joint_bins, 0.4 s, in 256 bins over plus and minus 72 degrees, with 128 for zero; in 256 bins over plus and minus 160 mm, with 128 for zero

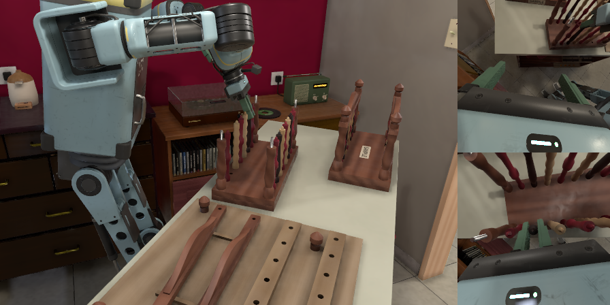R joints 107 3 -112 102 -109 79 -60, 425 16 170, 41 -12 -90, -29 -96 0, 16. L joints 127 103 -110 136 96 -60 -7, 337 350 295, 49 -42 -77, -64 -77 0, 110. Torso joints 512. Base. Camera 265 -1178 585, 7 90 -42, 100 -7 2

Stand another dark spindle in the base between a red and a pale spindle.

130 128 129 131 129 129 128 75 128 129 128 129 128 128 128 255 128 128 128 128
